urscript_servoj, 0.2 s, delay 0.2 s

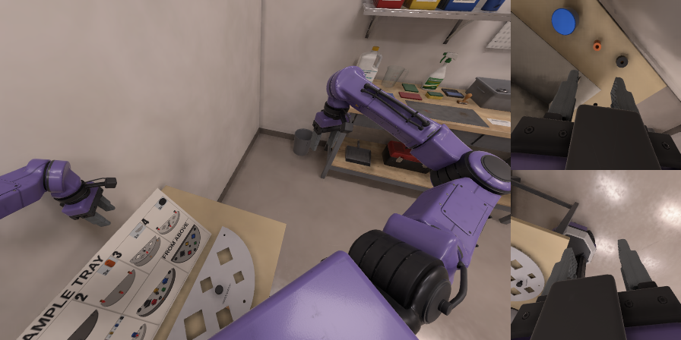R joints 147 87 48 103 -36 -131 77, 426 -475 331, 0 0 -100, -24 -97 0, 58. L joints 117 36 43 79 97 79 -98, 588 277 203, 0 0 -100, 97 -23 0, 46. Torso joints 840. Base. Camera 119 -37 734, 58 -31 -75, -47 -88 0
servoj([2.5679, 1.5223, 0.8367, 1.8034, -0.6368, -2.2877, 1.3519]) # right
rq_move(98) # right
servoj([2.0479, 0.6295, 0.7460, 1.3816, 1.6971, 1.3789, -1.7134]) # left
rq_move(129) # left
set_torso([0.840])
set_base([0.000, 0.000, 0.0000])

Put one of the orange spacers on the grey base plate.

servoj([2.5668, 1.5198, 0.8361, 1.8017, -0.6372, -2.2851, 1.3503]) # right
servoj([1.9487, 0.6154, 0.7529, 1.3521, 1.6920, 1.2921, -1.6770]) # left
set_base([0.000, 0.000, 0.0002])
